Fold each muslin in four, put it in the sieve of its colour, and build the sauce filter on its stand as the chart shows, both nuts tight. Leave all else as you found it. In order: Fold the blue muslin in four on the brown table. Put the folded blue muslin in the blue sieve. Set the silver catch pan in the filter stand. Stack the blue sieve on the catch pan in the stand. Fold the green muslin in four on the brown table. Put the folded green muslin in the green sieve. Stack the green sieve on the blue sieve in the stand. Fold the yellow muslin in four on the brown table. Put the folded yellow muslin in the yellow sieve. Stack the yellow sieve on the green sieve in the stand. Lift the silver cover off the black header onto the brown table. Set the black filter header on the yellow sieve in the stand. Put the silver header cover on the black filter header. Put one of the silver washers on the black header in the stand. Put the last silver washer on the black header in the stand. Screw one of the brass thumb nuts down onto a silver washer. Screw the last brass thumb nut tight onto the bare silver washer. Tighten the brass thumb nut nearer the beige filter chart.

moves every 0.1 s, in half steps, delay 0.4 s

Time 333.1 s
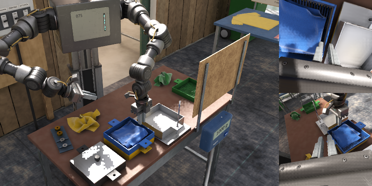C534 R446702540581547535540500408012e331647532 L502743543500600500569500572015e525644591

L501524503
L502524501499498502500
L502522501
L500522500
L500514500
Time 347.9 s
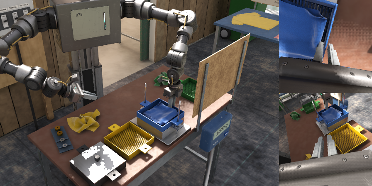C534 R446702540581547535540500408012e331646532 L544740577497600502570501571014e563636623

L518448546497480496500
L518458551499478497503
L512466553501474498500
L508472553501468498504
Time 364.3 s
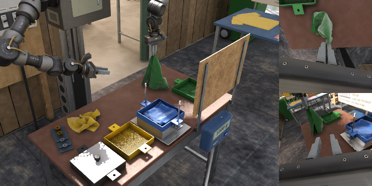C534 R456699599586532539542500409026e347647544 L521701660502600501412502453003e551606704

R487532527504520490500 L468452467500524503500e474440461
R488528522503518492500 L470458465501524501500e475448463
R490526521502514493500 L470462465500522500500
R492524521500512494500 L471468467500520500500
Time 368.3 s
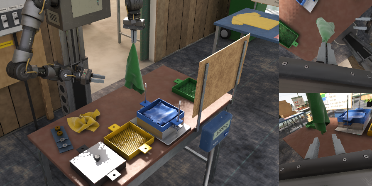C534 R448724619599514496496500400036e343687580 L491667625500600499403500525003e528575670

hold
hold
hold
hold
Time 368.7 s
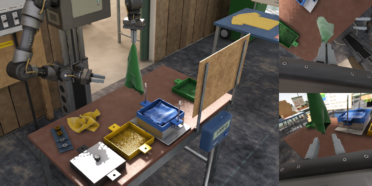C534 R448724619599514496496500400036e343687580 L491667625500600499403500525003e528575670

hold
hold
hold
hold
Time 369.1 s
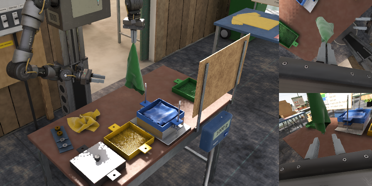C534 R448724619599514496496500400036e343687580 L491667625500600499403500525003e528575670

hold
hold
hold
hold
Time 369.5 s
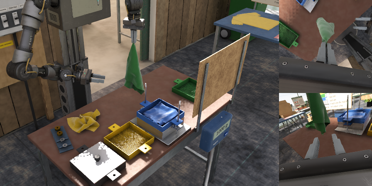C534 R448724619599514496496500400036e343687580 L491667625500600499403500525003e528575670

hold
hold
hold
hold
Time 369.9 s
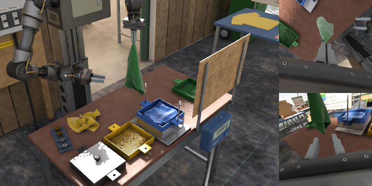C534 R448724619599514496496500400036e343687580 L491667625500600499403500525003e528575670

hold
hold
hold
hold
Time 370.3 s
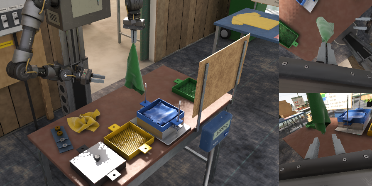C534 R448724619599514496496500400036e343687580 L491667625500600499403500525003e528575670

hold
hold
hold
hold
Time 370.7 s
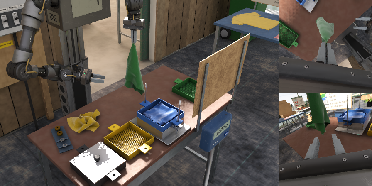C534 R448724619599514496496500400036e343687580 L491667625500600499403500525003e528575670

hold
hold
hold
hold
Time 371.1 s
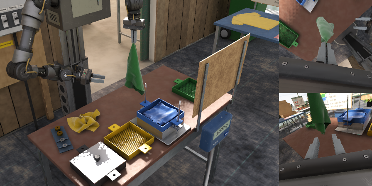C534 R448724619599514496496500400036e343687580 L491667625500600499403500525003e528575670

hold
hold
hold
hold
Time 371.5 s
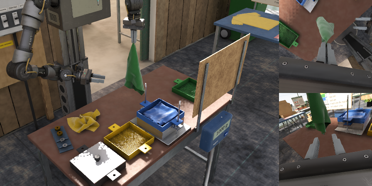C534 R448724619599514496496500400036e343687580 L491667625500600499403500525003e528575670

hold
hold
hold
hold
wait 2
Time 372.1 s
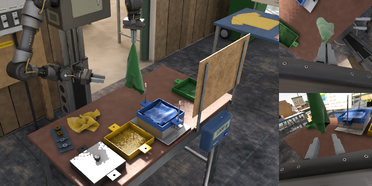C534 R448724619599514496496500400036e343687580 L491667625500600499403500525003e528575670

hold
R503500497500506500500 L500500492500494500500
R504500493500510500497 L500500483500486500500
R509498489499518499500 L501500472501478499500
R512496483500524497500 L501500463501472499500
R513496482500526497500 L501500460500468500500
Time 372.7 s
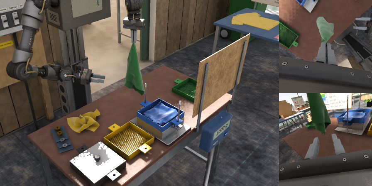C534 R448724619599514496496500400036e343687580 L491667625500600499403500525003e528575670

R515498481500526497497 L501500460500466500500
R516498482499528499500 L499500462499466499500
R519496482499528499500 L499500465499466499500
R517496481499528499500 L498500466500468500500
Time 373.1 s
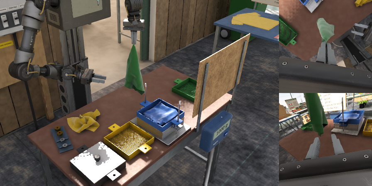C534 R449723617598513485485500401033e344691585 L491667620500600500401500511003e525576666

R517496481500526497497e514522561 L499500467500468500500
R519496482501526499500e508522569 L498500466500466500500
R520498481500526500500e508522575 L498500469500466500500
R522498482499526499500e517522575 L495500472500466500500
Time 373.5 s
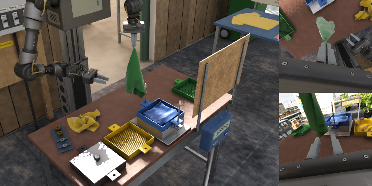C534 R452723613594511468467500405030e347696595 L491667613501600500401501488003e522578662

R524496482499526499500e524518577 L496500473499468499500
R527496482499526499500e531516578 L496500473499466499500
R529498481500526500496e536512579 L496500473500466500500
R530498482500526500500e547510572 L496498473500466500500
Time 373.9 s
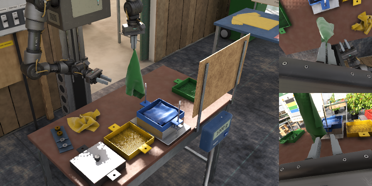C534 R456722609587511451451500413027e349700608 L491667606500600501406500466003e519580657

R530498482500524500500e551506565 L496498476500468500500e489524483
R526498486500520500500e545504556 L498500480500474500500e496538484
R519498491500516500500e533502546 L500502486500482500500e500542486
R510498496e519500526 L500500492500490500500e500528492
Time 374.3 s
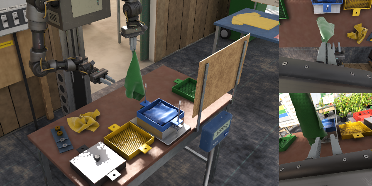C534 R461722605577509437437500423027e355704623 L490667601500600501416501445003e515581654

R504500499e507500510
hold
hold
L500500500
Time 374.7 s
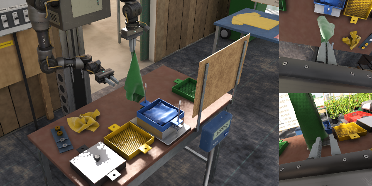C534 R467721602567509427426500432023e364705634 L490667597500600501428501431003e514587650

hold
hold
hold
hold
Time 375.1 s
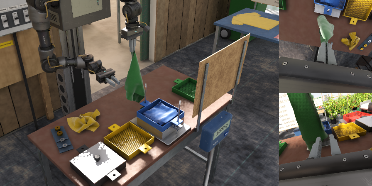C534 R467721602566509426425500433023e364705636 L490667596500600501429501430003e514589650

hold
hold
hold
hold
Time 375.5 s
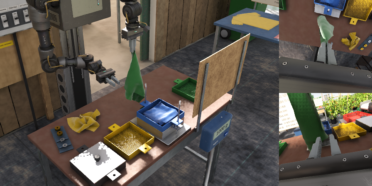C534 R467722602566509426425500433023e364705636 L490667596500600501429501430003e514589650

hold
hold
hold
hold
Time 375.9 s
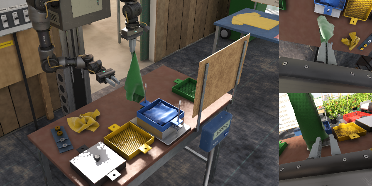C534 R467721602566509426425500433023e364705636 L490667596500600501429501430003e514589650

hold
R504496493
R512492486499500499500
R520488475499502499500
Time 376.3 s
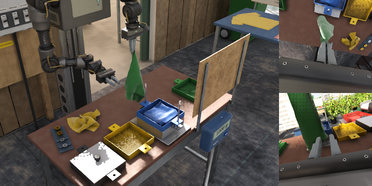C534 R467721602566509426425500433023e364705636 L490667596500600501429501430003e514589650

R525486471499502499500
R525486471499502499500
R522490474
R519494479499502499500
R516496482
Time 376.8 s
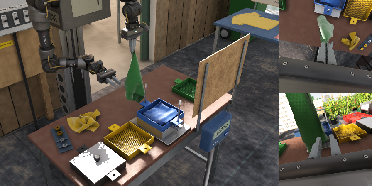C534 R469720600566508425425500434023e366705634 L490667596500600501429501430003e514589650

R513500485
R512502486
R513502488
R512502489
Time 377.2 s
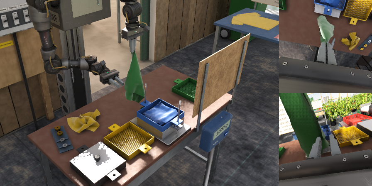C534 R474718594565507425424500435023e370705632 L490667596500600501429501430003e514589650

R509502489
R504502490
R504504490
R502506490
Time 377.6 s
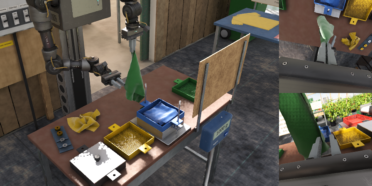C534 R476718591565507424424500435023e373705631 L490667596500600501429501430003e514589650

R502506490
R502506490
R504506490
R504506490
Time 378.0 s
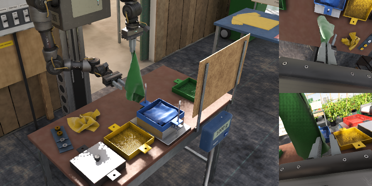C534 R478719589565507424424500435023e374705629 L490667596500600501429501430003e514589650

R504504493
R503504494
hold
hold
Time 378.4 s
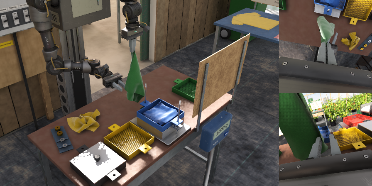C534 R478720587565507424424500435023e375705628 L490667596500600501429501430003e514589650

hold
R499500496
R497500491
R499498490
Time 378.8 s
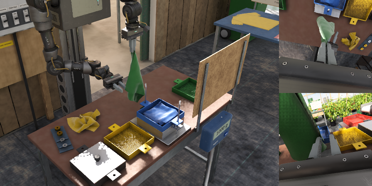C534 R479721586565507424424500435023e375704628 L490667596500600501429501430003e514589650

R500498492
R502500493
R503502492e505498487
R506502492
R507502490
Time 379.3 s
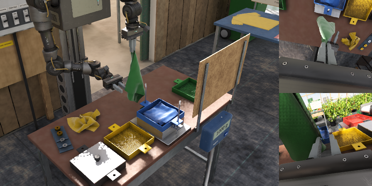C534 R479721585565507424424500435023e375705627 L490667596500600501429501430003e514589650

hold
hold
hold
hold
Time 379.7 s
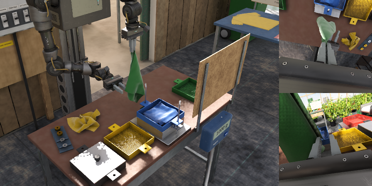C534 R480721583565507424424500435023e376704625 L490667596500600501429501430003e514589650

hold
hold
hold
hold
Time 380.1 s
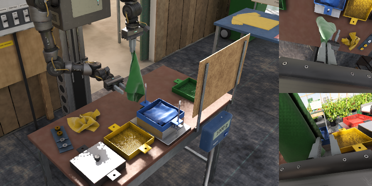C534 R480721582565507424424500435023e376704625 L490667596500600501429501430003e514589650

hold
hold
hold
hold
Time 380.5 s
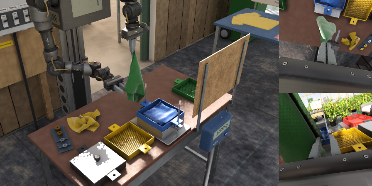C534 R480721582565507424424500435023e376704625 L490667596500600501429501430003e514589650

hold
hold
hold
hold
R501496499499490501500
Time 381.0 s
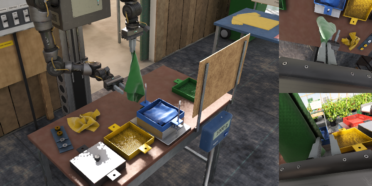C534 R480721582565507424424500435023e376704625 L490667596500600501429501430003e514589650

R504496499499480501500
R503496497500476500500
R506496500500474500477
R506498500500478500500
R508498500500482500500
hold
